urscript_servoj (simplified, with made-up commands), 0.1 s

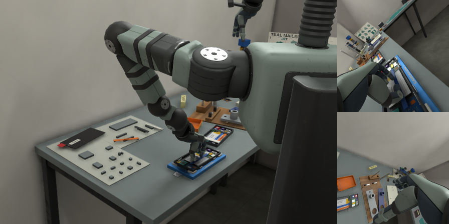R joints 142 -3 57 75 61 -23 -11, 562 12 402, 0 0 -100, 100 0 0, 81, tips 13 -10 103, 18 89 104, 3 90 105, -11 90 102. L joints 107 46 12 129 -18 24 -86, 347 163 24, -7 -13 -99, -77 63 -3, 8, tips 15 -24 90, 15 -52 92, 6 -37 57, -9 -35 51. Torso joints 822. Base. Camera -673 388 618, 92 -10 -38, -9 -99 5
right: servoj([2.4760, -0.0464, 1.0002, 1.3085, 1.0646, -0.3943, -0.1895])
right: rq_move(0)
right: set_thumb([0.013, -0.010, 0.103])
right: set_index([0.018, 0.089, 0.104])
right: set_middle([0.003, 0.090, 0.105])
right: set_ring([-0.011, 0.090, 0.102])
left: servoj([1.8607, 0.7942, 0.2054, 2.2466, -0.3126, 0.4212, -1.4964])
left: rq_move(231)
left: set_thumb([0.015, -0.024, 0.090])
left: set_index([0.015, -0.052, 0.092])
left: set_middle([0.006, -0.037, 0.057])
left: set_ring([-0.009, -0.035, 0.051])
set_torso([0.822])
set_base([0.000, 0.000, 0.0000])

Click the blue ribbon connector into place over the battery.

right: servoj([2.4763, -0.0476, 1.0003, 1.3080, 1.0650, -0.3947, -0.1892])
left: servoj([1.8519, 0.7928, 0.2078, 2.2424, -0.3171, 0.4227, -1.5013])
left: rq_move(239)
left: set_thumb([0.015, -0.026, 0.089])
left: set_index([0.015, -0.048, 0.090])
left: set_ring([-0.009, -0.035, 0.050])
